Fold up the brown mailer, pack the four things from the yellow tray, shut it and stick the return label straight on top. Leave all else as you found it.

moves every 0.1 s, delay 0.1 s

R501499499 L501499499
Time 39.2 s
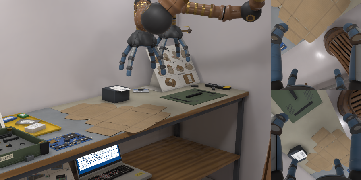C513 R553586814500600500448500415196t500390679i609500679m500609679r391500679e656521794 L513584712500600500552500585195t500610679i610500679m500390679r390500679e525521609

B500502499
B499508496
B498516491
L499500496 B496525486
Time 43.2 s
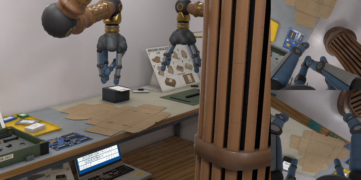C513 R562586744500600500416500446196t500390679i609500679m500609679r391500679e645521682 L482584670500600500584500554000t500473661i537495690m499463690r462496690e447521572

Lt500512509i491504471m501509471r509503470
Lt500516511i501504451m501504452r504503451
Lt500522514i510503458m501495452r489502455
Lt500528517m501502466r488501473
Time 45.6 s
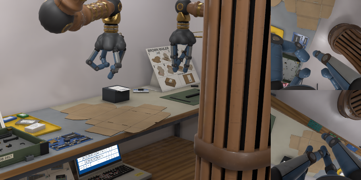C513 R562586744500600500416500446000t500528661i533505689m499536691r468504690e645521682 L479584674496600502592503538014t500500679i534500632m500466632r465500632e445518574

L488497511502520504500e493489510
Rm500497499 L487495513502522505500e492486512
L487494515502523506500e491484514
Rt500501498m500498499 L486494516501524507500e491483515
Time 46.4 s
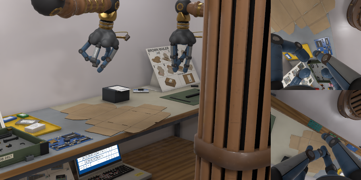C513 R562586744500600500416500446000t500527660i533505689m499536690r468504690e645521682 L466579689483598512593520469014t500500679i534500632m500466632r465500632e436505584

Rm500498500 L486488520500526509500e493480515
L487487520500526508500e494480515
Rt500502499m500497500 L487487520499525508500e495481514
Rm500495499 L488487518499523509500e496482514
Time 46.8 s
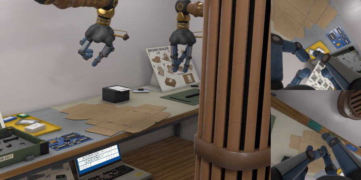C513 R562586744500600500416500446000t500527661i533505689m499537691r468504690e645521681 L460574698476595519570530436014t500500679i534500632m500466632r465500632e433496590

Rt500502499m500496499 L490487517499521509500e497483514
L491487516499520508500e498484513
Rt500502497m500496499 L492487515499518507500e499487511
Rt500500499 L493488513499515507500
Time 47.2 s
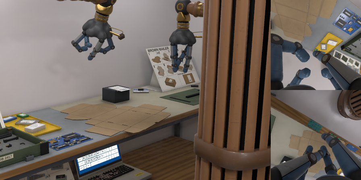C513 R562586744500600500416500446000t500528661i533505689m499536690r468504690e645521681 L455568708471592525539536415014t500500679i534500632m500466632r465500632e431487596

Rt500502498 L494490511499513506500
Rt500499501m500497499 L495491508499510505500
L497494505500507504500
Rt500500499 L498496503500505502500
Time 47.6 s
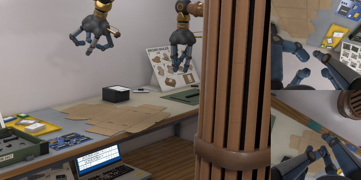C513 R562586744500600500416500446000t500527661i533505689m499535690r468504690e645521681 L453565712468590528523536410014t500500679i534500632m500466632r465500632e430483599

Rt500504497m500499500 L499497501500503501500
Rt500505495m500498500
Rt500504497m500498500
Rt500501499m500497499
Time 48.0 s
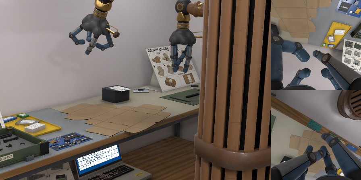C513 R562586744500600500416500446000t500529660i533505689m499537691r468504690e646521681 L452564713468590529519537409014t500500679i534500632m500466632r465500632e430482599

Rt500501499m500496499
hold
Rm500499500
L500498497
Rt500501499
Rm500497499
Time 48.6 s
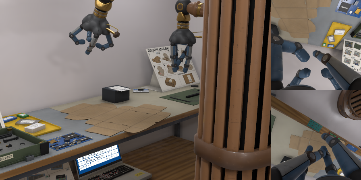C513 R562586744500600500416500446000t500528660i533505689m499537691r468504690e645521681 L452564712468590530519537409014t500500679i534500632m500466632r465500632e430482599

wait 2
R483491515499510504500
R466484532497521508500
R458481539496524510500m500496500
R457481539497524510500
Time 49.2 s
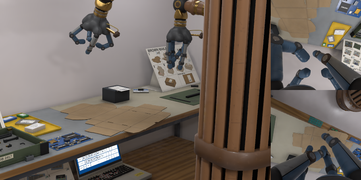C513 R554583751494600498409494459000t500528660i533505689m499536690r468504690e639519686 L452564712468590529519537409014t500500679i534500632m500466632r465500632e430482599

R457480539498525510500m500498500e465479525
R458479538498525510500t500501499m500496499
R459478539498525510500
R458478539498525511500t500501499
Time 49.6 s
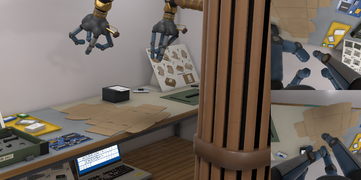C513 R535575769479598496402479496000t500528661i533505689m499537691r468504690e624511696 L452564713468590529519537409014t500500679i534500632m500466632r465500632e430482599

R457478540498524511500
R458479541498524510500
R458479541498525510500t500500499
R460479538499524510500
